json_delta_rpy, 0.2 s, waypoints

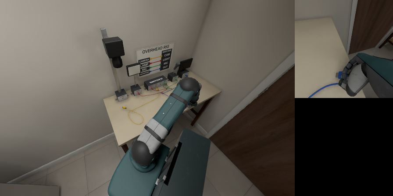R -38 -654 873, 52 -34 -78, -85 -31 -43, 0, tips 17 41 105, 19 51 106, 7 44 65. Base. Head -59 47. Camera -19 104 1629, 36 -59 -73, -86 -52 0

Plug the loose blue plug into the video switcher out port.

{"arm": {"position": {"x": -2.2, "y": -1.4, "z": -0.1}, "rotation": {"roll": 0.5, "pitch": -0.3, "yaw": -0.9}, "thumb": {"thumb_x": 1.5, "thumb_y": 3.5, "thumb_z": -2.5}, "index": {"index_x": 1.5, "index_y": -3.0, "index_z": -1.5}, "middle": {"middle_x": 0.0, "middle_y": 0.0, "middle_z": -2.6}}}
